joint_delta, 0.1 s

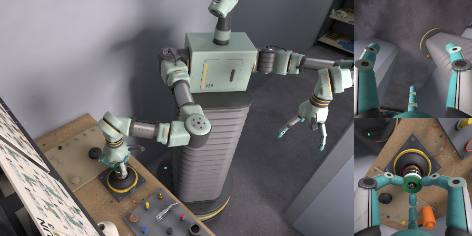R joints 82 -13 85 116 56 118 77, 378 -437 93, 0 0 -100, 78 -62 0, 39, tips 0 -30 133, 23 12 132, -23 12 132. L joints 109 51 -86 118 -115 126 -65, 404 240 261, 0 0 -100, 0 -100 0, 142, tips 0 82 147, 71 -41 147, -71 -41 147. Torso joints 385. Base. Camera 974 -329 929, -71 13 -69, 12 99 5

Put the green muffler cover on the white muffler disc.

R500500500500501500500500t500499500i501500500m499500500 B500500500
